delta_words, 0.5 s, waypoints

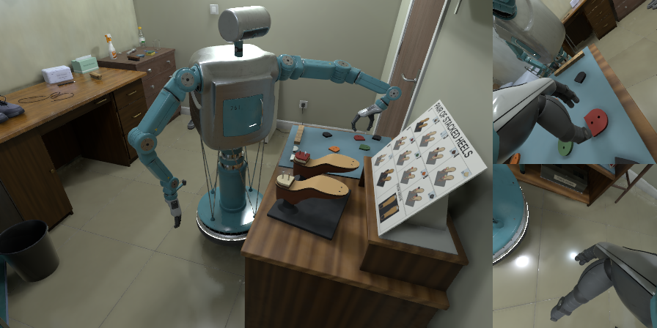R -375 1051 1094, -34 86 38, 42 50 -76, 96, tips 15 -12 123, 21 106 124, 4 106 125. L 612 662 1348, 0 100 0, 100 0 0, 56, tips 15 -11 124, 24 -82 125, 6 -82 126. Base. Camera 1476, 0 55 83, 100 -1 0

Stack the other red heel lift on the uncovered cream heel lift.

Rt500500500i500500500m500500500 L down 54 away 1 ccw 1 open 1t500500500i500500500m500500500 B500500500
